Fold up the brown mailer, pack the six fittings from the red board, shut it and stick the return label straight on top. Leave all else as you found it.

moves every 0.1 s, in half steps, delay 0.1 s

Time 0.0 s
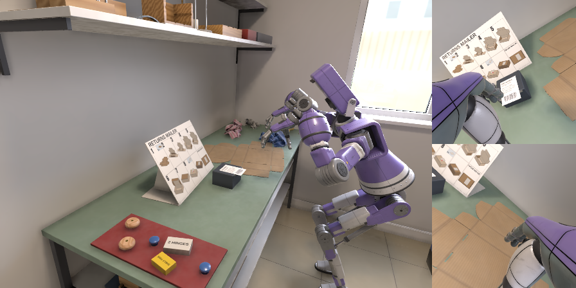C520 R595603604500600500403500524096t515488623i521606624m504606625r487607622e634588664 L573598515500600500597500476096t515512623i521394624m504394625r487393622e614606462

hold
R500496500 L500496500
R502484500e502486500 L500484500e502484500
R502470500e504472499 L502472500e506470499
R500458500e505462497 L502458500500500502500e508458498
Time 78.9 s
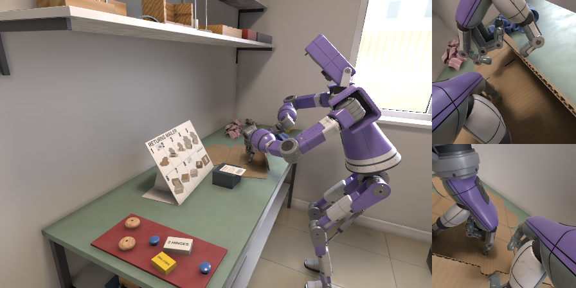C520 R580635618486599507411484543035t524512611i515581611m506544574r490540566e635576673 L559651605500600503483503401070t510513620i515399625m506456575r490460566e590606518

R552466550499476490500t494485514i500512515
R553484558498470488500t493485508i501515507 Lt504495502
R553494560498468486500t495487502i501511501 Lt502495502
R552494561498468486500t496491499i500510498
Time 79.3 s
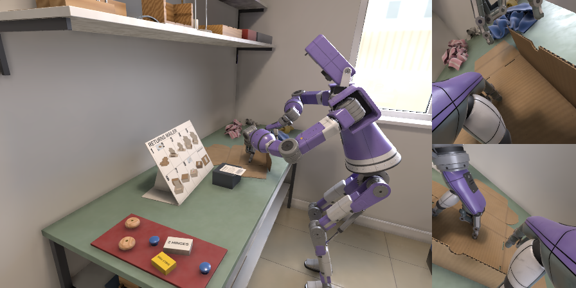C520 R592630629492600504404491525064t518493625i515601625m506544574r490540566e655568686 L559651605500600503483503401070t510513620i516399625m506456575r490460566e590606518

R552494563498466486500 Lt504495502
R551496559498466486500 Lt502494502
R551496559498468486500
R549496560498470488500t500499500
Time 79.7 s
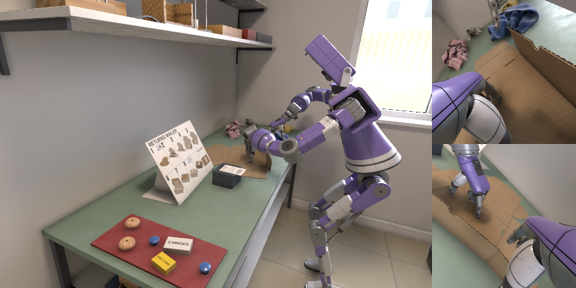C520 R604628642501600502400501500071t515488623i515605624m506544574r490540566e682562691 L559651605500600503483503401070t510513620i515399625m506456575r490460566e590606518

R549496560498468488500 Lt503495502
R546496556498470488500 Lt504495503
R530496539499480492500 Lt502495502
R509500516 Lt503494502
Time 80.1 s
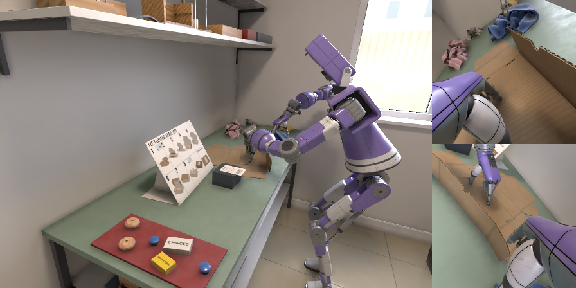C520 R614627652507600502402508481072t515488623i515605624m506544574r490540566e699560690 L559651605500600503483503401070t510513621i515399625m506456575r490460566e590606518

R499504503499498498500 Lt502494502
R496504501 Lt504494502
Lt503494502
Lt504495502
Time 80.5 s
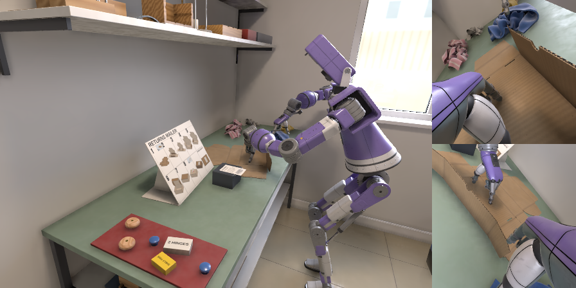C520 R614627653508600502402508480072t515488623i515605624m506544574r490540566e699560689 L559651605500600503483503401070t510513620i515399625m506456575r490460566e590606518

Lt503495502
Lt505495503
Lt502494502
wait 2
Lt504495502i499510502
hold
Lt502494503
Lt503495503
Lt504495503
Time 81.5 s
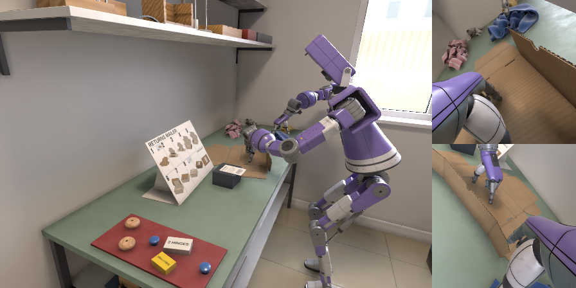C520 R614627653508600502402508480072t515488623i515605624m506544574r490540566e699560690 L559651605500600503483503401070t510513621i515399625m506456575r490460566e590606518

Lt503494502
hold
Lt501494502
hold
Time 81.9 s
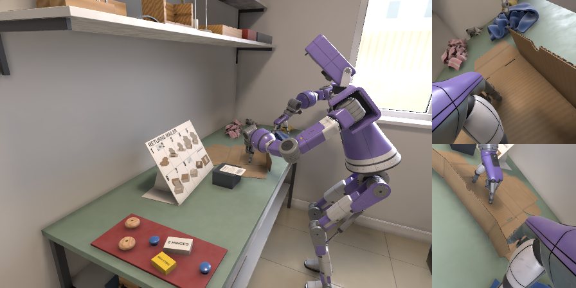C520 R614627653508600502402508480072t515488623i515605624m506544574r490540566e699560689 L559651605500600502483502401070t509513621i515399625m506456575r490460566e590606518

Lt500494501
hold
hold
hold
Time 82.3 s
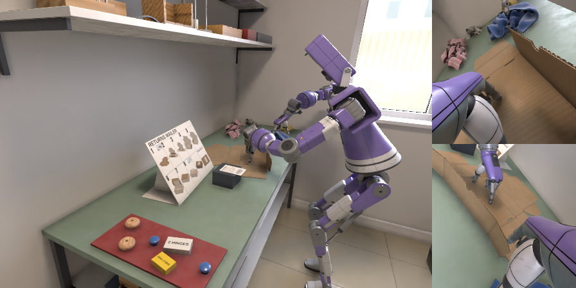C520 R614627653508600502402508480072t515488623i515605624m506544574r490540566e699560689 L559651605500600502483502401071t509513621i515399625m506456575r490460566e590606518

hold
hold
hold
hold
Lt503495501
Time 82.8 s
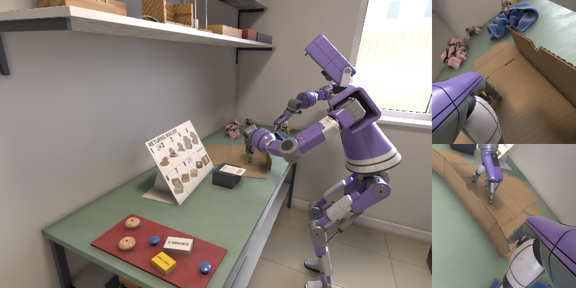C520 R614627653508600502402508480072t515488623i515605624m506544574r490540566e699560689 L559651604500600502483502401071t509513621i515398625m506456575r490460566e590606518

Lt505495501
hold
Lt506495502
Lt506495502
Lt507495502i498510502
Li498510502
Lt508494502
hold
Lt509495501
Lt510495501
hold
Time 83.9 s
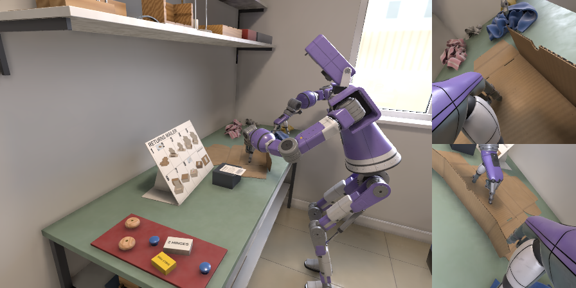C520 R614627653508600502402508480072t515488623i515605624m506544574r490540566e699560689 L559651604499600502482502402071t511513621i516398625m506456575r490460566e590605518

Lt511496502
hold
Lt512496501
hold
Lt512495501
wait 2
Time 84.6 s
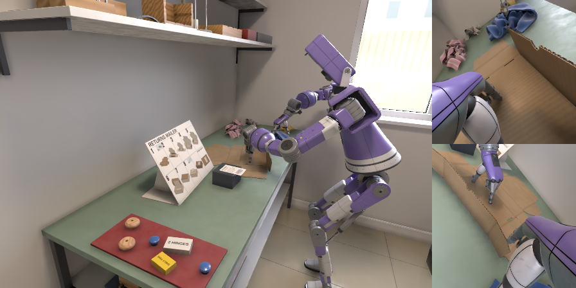C520 R614627653508600502402508480072t515488623i515605624m506544574r490540566e699560690 L559651605499600502482502402071t515513622i516399625m506456575r490460566e590605518

Lt511496501
hold
Li497510501
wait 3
Li498510502
hold
hold
R494516496500514500500
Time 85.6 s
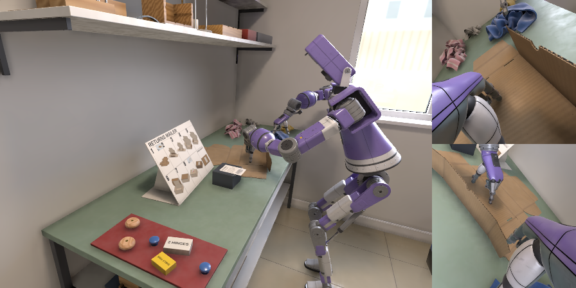C520 R614627653508600502402508480072t515488623i515605624m506544574r490540566e699560689 L559651605499600502482502402071t515513622i515399625m506456575r490460566e590605518

R492534490501526502500
R494554489501528502500 Lt510496501
R495568491499522503500
R496584495498514501500e458514505
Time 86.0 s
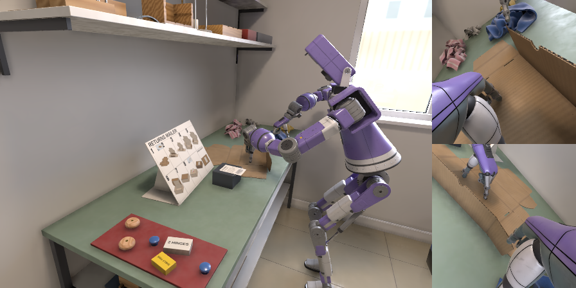C520 R613633651507600501400507494072t515488623i515605624m506544574r490540566e695561690 L559651605499600502482502402071t515513622i515399625m506456575r490460566e590605518

R492582501
R471550514500502500500
R450516521
R431496521500490500500
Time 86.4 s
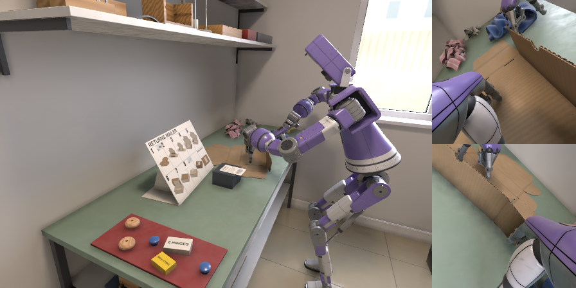C520 R610649652507600499400507501071t515488623i515605624m506544574r490540566e684564691 L559651605499600502482502402070t515513622i515399625m506456575r490460566e590605518

R425492516500478500500
R435494509501468502500i500502499
R452496501501464502500 Lt509496501
R461498498500464500500i500504499e459482497
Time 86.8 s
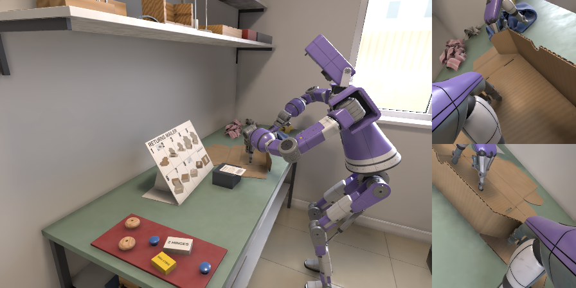C520 R596647654507600501402507483070t515488623i515603625m506544574r490540566e674563691 L559651605500600502482502402070t516513622i515399625m506456575r490460566e590605518

R463498495500464500500
R465498490500464500500i500506498
R468500485500464500500e464502493
R469500483500464500500
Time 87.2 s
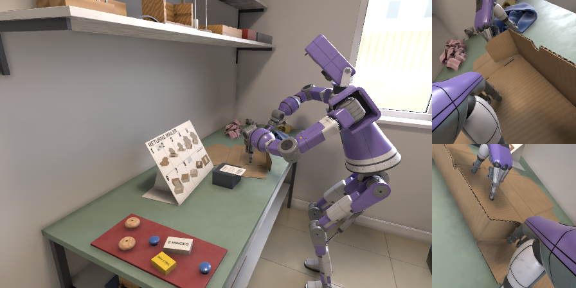C520 R589647653506600503410507457072t515488623i515606623m506544574r490540566e664560689 L559651605499600502482502402070t516513622i515399625m506456575r490460566e590605518

R473502482500464500500
R479502480499462503500 Lt508496501
R484504476496462506500i501501500 Lt508495501
R486506475496462506500
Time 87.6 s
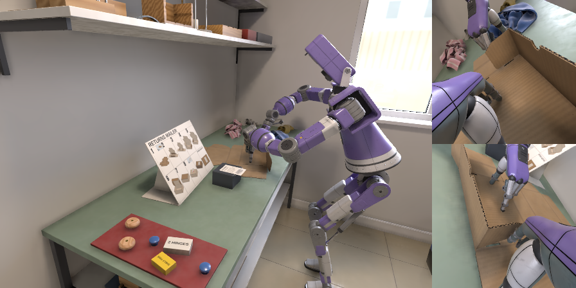C520 R584646648504600504425505435073t515488623i515607623m506544574r490540566e659563688 L559651605500600502482502402070t516513622i515399625m506456575r490460566e590605518

R487506475495464504500i501500500 Lt508496501
R492506475495464504500 Lt508496501
R499506477495464504500
R503506476496462501500e482516491 Li499510502
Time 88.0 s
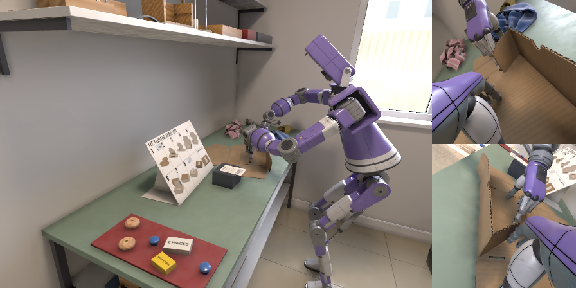C520 R582647643500600500444500417072t515488623i515606623m506544574r490540566e655568686 L559651605500600502482502402070t516513622i515399625m506456575r490460566e590605518

R503506476496462501500e478510490
R507508477498462501500
R513508481500466500500i501500500 Lt507496501
R512504486500478500500i500499500
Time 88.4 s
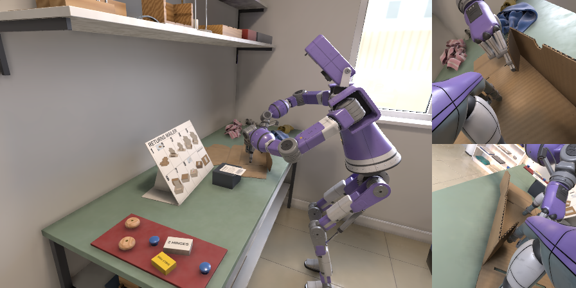C520 R584648637499600498469498405072t515488623i515607623m506544574r490540566e651570684 L559651605500600502482502402070t516513622i515399625m506456575r490460566e590605518

R508502493500494500500
R497500509499514498500
R484500522499528498500
R478498528500534500500 Li498510502
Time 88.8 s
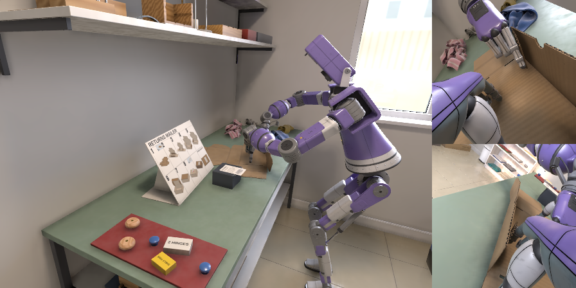C520 R585648637499600498471498404072t515488623i515606623m506544574r490540566e652570684 L559651605500600502482502402070t516513622i515399625m506456575r490460566e590606518

R480498528502534499500i500498501
R488496527504534499500i500497501e511480507
R497496528505536496500i500499501 Lt506496501
R501496529505538496500i500501500
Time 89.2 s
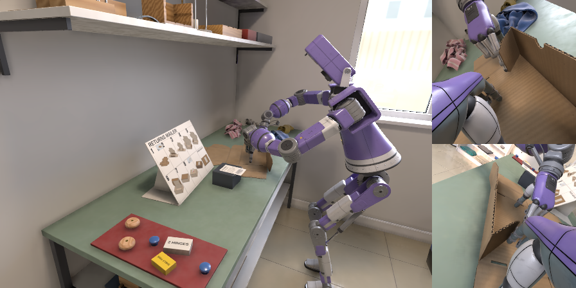C520 R582647643500600500446500416071t515488623i515604624m506544574r490540566e655566686 L559651605500600502482502402070t516513622i515399625m506456575r490460566e590605518

R503498528505538496500t500507501i500492501 Lt505496501
R509492527503536497500t500513501i500486501 Lt504496501
R517484526503536497500t500515500i500489501 Lt504496500
R519480527501536497500t500512496i500490493e533468510
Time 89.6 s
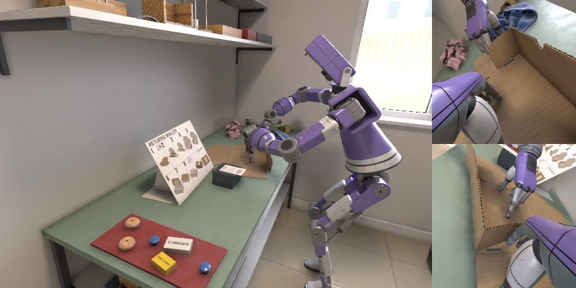C520 R584646649503600503425504435056t515497624i515593625m506544574r490540566e661562689 L559651605500600502482502402070t515513622i515399625m506456575r490460566e590605518

R513482527499530496500t500511490i500488485e528478508
R488490527497508497500t501512486i501489487e500494500 Lt502494501i499510502
R461502523495484497500t501512496i501493500m500500499r500500499 Lt502495501
R447508517494470500500t499500497i500501498m500500501r500499500 Lt504495501
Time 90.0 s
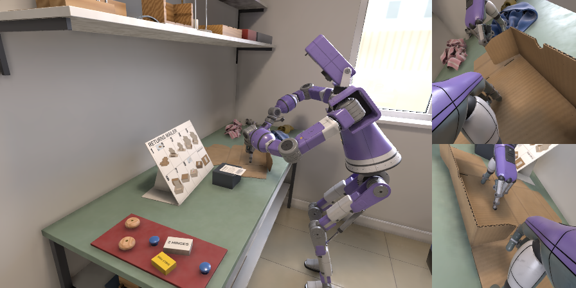C520 R585642655505600502417505445033t516513613i516579612m506544574r490540566e662560689 L559651605499600502483501402070t514513622i515399625m506456575r490460566e590605518

R449510511494464502500t499502494i500498494r500499500 Lt504496501
R450510508494464502500t501511490i502488489m500500499r500500498
R447512507494464502500t500501499i500499500m500500499r500501500 Li499510502
R447512507492464502500t501509497i501493497m500500498r500501498
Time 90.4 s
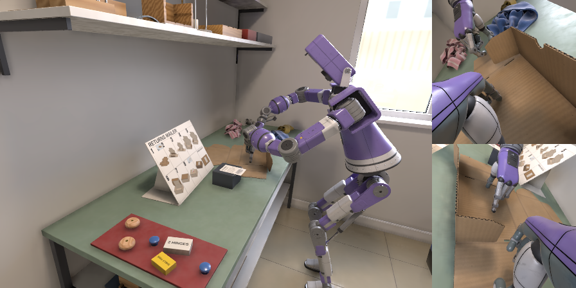C520 R574644657504600498433501425021t516521607i517572607m506544574r490540565e650567684 L559651605500600502483501402070t515513622i515399625m506456575r490460566e590605518

R450512508494464502500t500493500i499507500m500500501r500500501
R448512509494464502500
R448512509495466504500
R450512508501470508500
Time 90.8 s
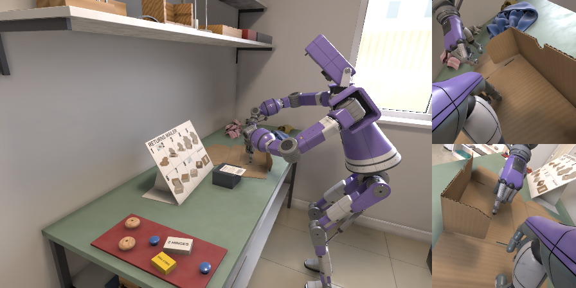C520 R565646658504600494453497412027t516518607i516576607m506543574r490540565e639573677 L559651605500600502483501401070t515513622i515399625m506456575r490460566e590605518

R452512507507474515500
R454510507515478520500
R456512506521482525500
R462510506518486523500
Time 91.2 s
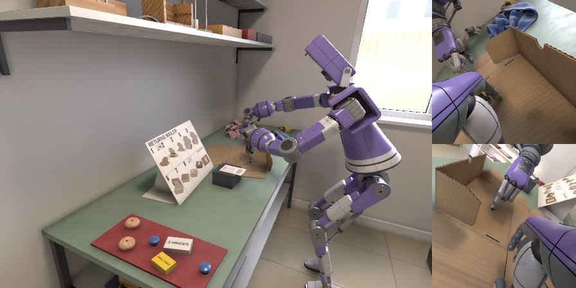C520 R555647659494600498472496404030t516515607i516578607m506544574r490540566e627578665 L559651605500600502483501402070t515513622i515399625m506456575r490460566e590605518

R470508506514490518500e494492496
R473508502513490515500e494492496
R477506501513492513500
R486506502
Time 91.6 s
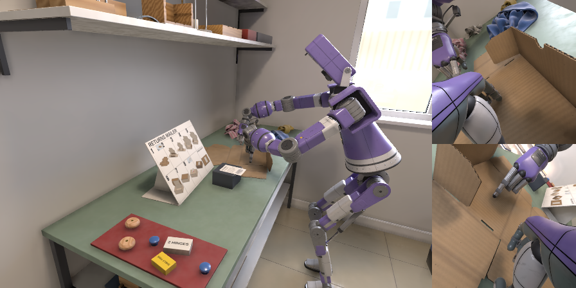C520 R547649659479597509482505402031t516515607i516578607m506544574r490540566e625577664 L559651605500600502483501401070t515513622i515399625m506456575r490460566e590605518

R493502504503498503500
hold
hold
Li500510502
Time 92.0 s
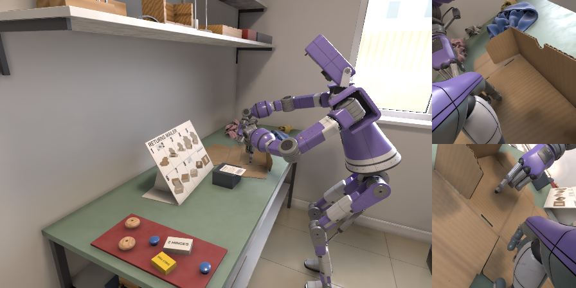C520 R546649660476596511483507402031t516515607i516578607m506544574r490540566e625577664 L559651605500600502483501401070t515513622i515399625m506456575r490460566e590605518

hold
hold
R496502501
Li499510502
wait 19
R500504500 L501534491 B500499501
R502504499500502500500 L501534489 B500496503
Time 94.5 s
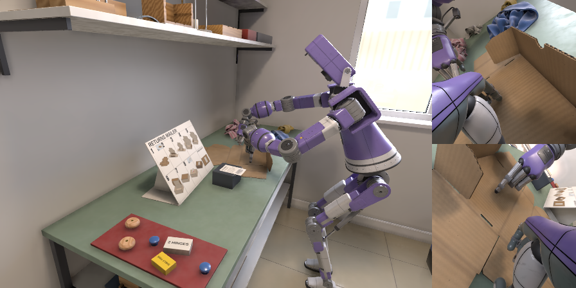C520 R546649660476596511483507402031t516515607i516578607m506544574r490540566e625577664 L559651605500600502483501401070t515513622i515399625m506456575r490460566e590605518

R504502499 L502534487496500499500 B501493505
R504502499500504500500 L502534487497502499500t504496501 B502491508
R505502496499504498500 L504534486497502499500i499510502 B502489509
R506504494499504498500 L503534484496502499500 B502487511
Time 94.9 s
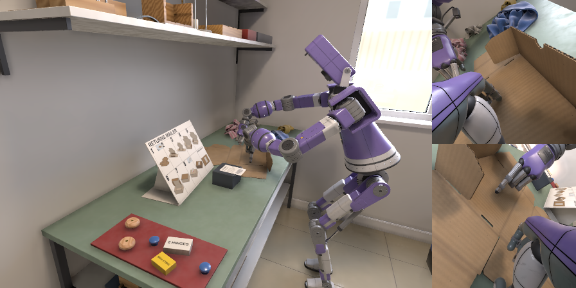C520 R546649660476596512482507402031t516515607i516578607m506544574r490540566e626576669 L559651605499600501483501401070t515513622i515399625m506456575r490460566e591605519

R509502495498504501500 L503534482498502499500 B502486511
R509502495498504501500 L503534482498502499500 B503485512
R509502493500506500500 L503534482498502499500 B503485512
R508502492 L502534483497502497500 B503486511
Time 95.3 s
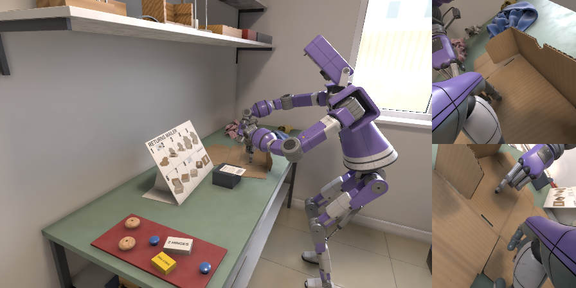C520 R546649660476596511483507402031t516515607i516578607m506544574r490540566e626575678 L559651605499600502483501401070t515513622i515399625m506456575r490460566e594605521

R509502495500504500500 L502534485497502497500 B502487510
R507502496 L502534485496502499500 B502488509
R503502497500504498500 L503534487 B502490508
R501502498 L502534489498500499500 B501493506
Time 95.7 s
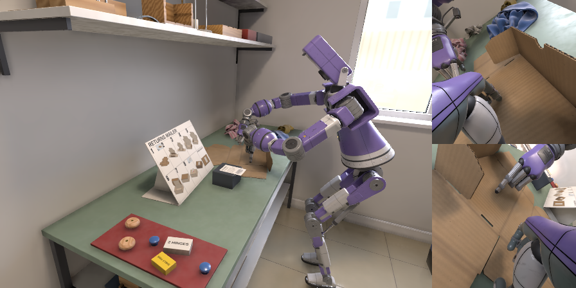C520 R547649660476596511483507402031t516515607i516578607m506544574r490540566e626574684 L559651605499600502483501402070t515513622i515399625m506456575r490460566e596605522

R500502498 L502534491 B500495504
R500502498 L502534491496498499500
hold
hold
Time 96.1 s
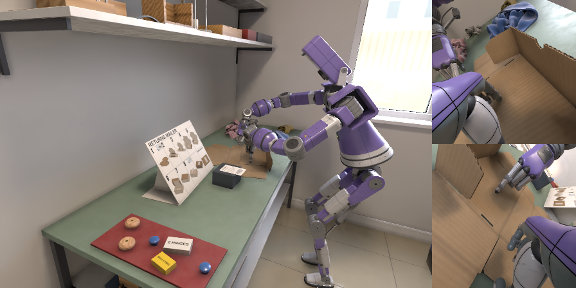C520 R547649660476597511483507402031t516515607i516578607m506544574r490540566e626574685 L559651605499600502483502402070t515513622i515399625m506456575r490460566e597605523

L496502501500500500500
Li500510502
L498504500
Lt499501500i501503500
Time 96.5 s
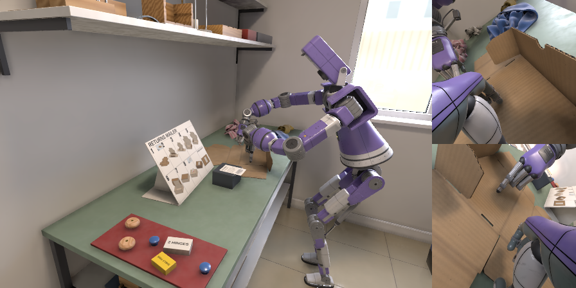C520 R546649660477597511483507402031t516515607i516578607m506544574r490540566e626574685 L559650605499600502482502402063t518509623i515406626m506456575r490460566e597605523

Lt498501500i501502500
Li501501500
Lt498500500i501502501
Lt498499500
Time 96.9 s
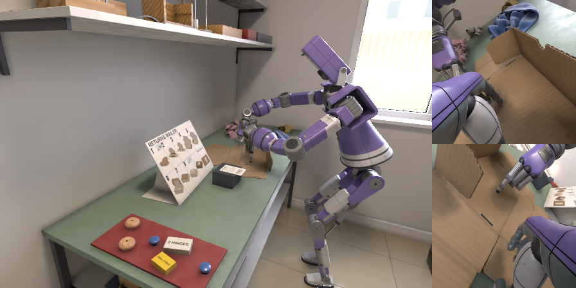C520 R546649660477597511483507402031t516515607i516578607m506544574r490540566e626574685 L559650605499600502483502402064t517510623i515405626m506456575r490460566e597605523

Lt499498500i502501501
Lt499498500
Li502500500
Li501500500
Li501499499
Li501499499
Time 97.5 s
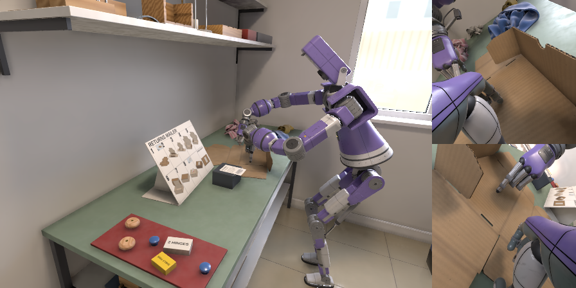C520 R546649660477597511483507402031t516515607i516578607m506544574r490540566e626574685 L559650605499600502483502401063t516509623i515404626m506456575r490460566e597605523

Lt499499500i501498499
Li501500500
Li501500501
hold
Li501502501
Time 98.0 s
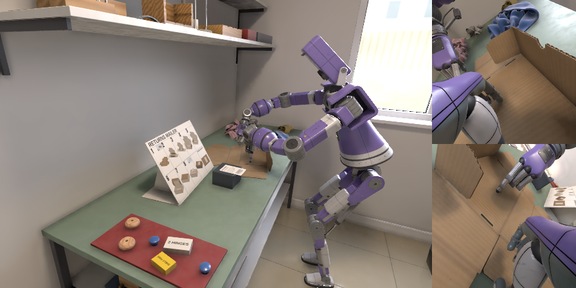C520 R546649660477597511483507402031t516515607i516578607m506544574r490540566e626574685 L559651605499600502483502401064t516508623i516404626m506456575r490460566e597605523

Li501501500
Li501500500
hold
R498502500498502498500 Lt500499500
R491506504491512496500 Li500499500
R485508506482520494500
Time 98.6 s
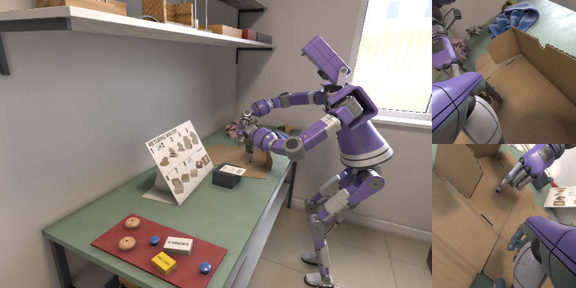C520 R546649660478597510481506402031t516515607i516578607m506544574r490540566e625575684 L559651605499600502483502401064t516508623i516404626m506456575r490460566e597605523

R483512506480522494500 Lt501499500
R483518508482518494500
R488526503489512496500 Li500498499
R494528501496506499500 Lt501500500
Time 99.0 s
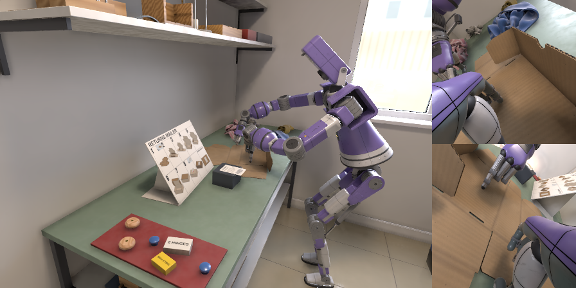C520 R543652661483599500467494406031t516515607i516578607m506544574r490540566e623580679 L559651605499600502483502401063t516508622i516404626m506456575r490460566e597605523

R498516500498504500500 Li500497499
R500506500 Lt502500500
Li500499500
hold
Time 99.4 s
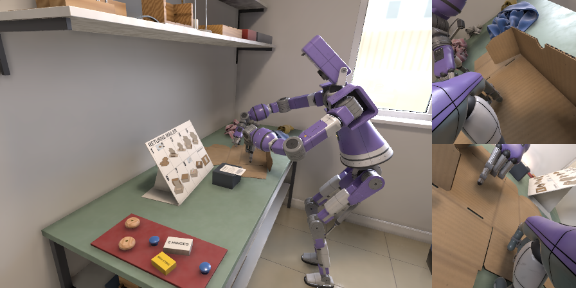C520 R542655661483599499465493407030t516515607i516578607m506544574r490540566e623581679 L559651605499600502483501402065t516509622i515401625m506456575r490460566e597605523

Li501501500
Lt503499500i500501500
Rt499500500 Li500502501
Lt503499501
R500506498 Li500503501
R498506490498498500500
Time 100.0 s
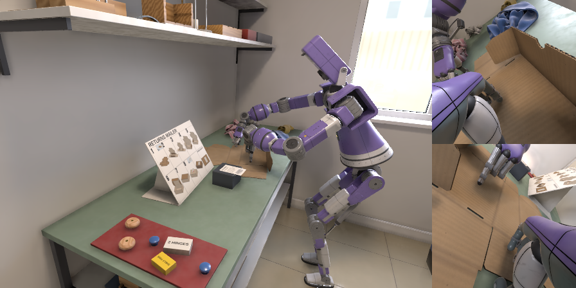C520 R542655661483599499465493407030t516516607i516578607m506544574r490540566e623581679 L559651605499600502483502402064t517509622i515402626m506456575r490460566e597605523

R496506484496498501500 Li500501500
R498504484494500501500
R499504488494500501500t501500500 Li500500499
hold
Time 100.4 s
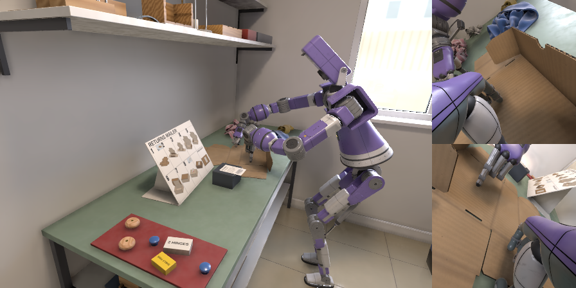C520 R542655659482598497465491407031t514515607i516578607m506544574r490540566e623582678 L559651605499600502483502402064t518509623i515403626m506456575r490460566e597605523

R500504492496498501500
R501502494490498502500t502501500 Li500502501
R501500494483500506500t503501500 Li500504502
R501498496481500506500
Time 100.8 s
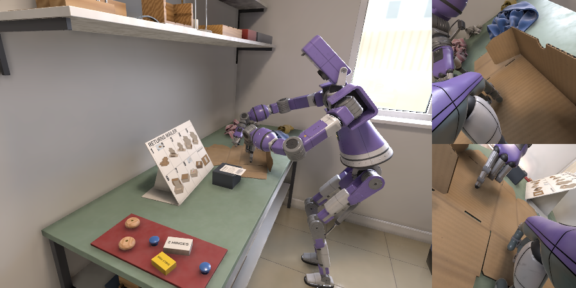C520 R542654659481598492466486407031t514515607i516578607m506544574r490540566e623584678 L559651605499600502483501402064t518509623i515403625m506456575r490460566e597605523

R502496498481500506500 Li501502501
R501494496483500506500t503501500 Li501501500
R501492496485500506500 Li500499500
R499490496485500506500 Li500498499
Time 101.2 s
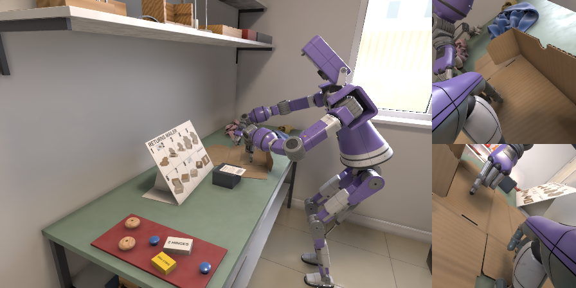C520 R542653658476595480466473410031t516515608i516578607m506544574r490540566e624587677 L559650605499600502483502402063t519509623i516404626m506456575r490460566e597605523

R499484496487498505500t502502499 Lt501500500
R498478492489498505500e509508504 Li500497499
R498476492490500502500e510506508 Li500497499
R501486494t501502498e507502505
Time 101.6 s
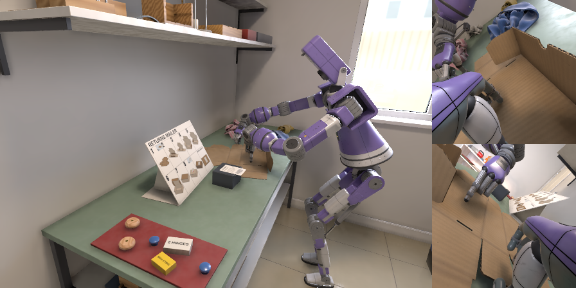C520 R542649658473592473468465412031t517515608i516578607m506544574r490540566e625588678 L559651605499600502483502401065t519509623i516403626m506456575r490460566e597605523

hold
Lt501499500
R499500494
Rt500500499 Li499501500
hold
